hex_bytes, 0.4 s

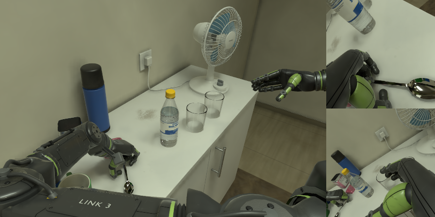R 329 350 654, -86 37 -34, -36 1 93, 93, tips 15 -7 125, 21 101 126, 4 100 125, -13 101 122, -28 99 105. L -111 589 536, 0 100 -1, -64 -1 -77, 20, tips 17 -23 106, 17 -71 108, 7 -44 74, -10 -40 66, -21 -39 59. Camera 585, 1 55 84, 100 -2 0

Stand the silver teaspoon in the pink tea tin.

80080080080080080008C800800800800800800800800800800800800800800800800800800800800800E248007B67F78168667FB800800800800800800800800800
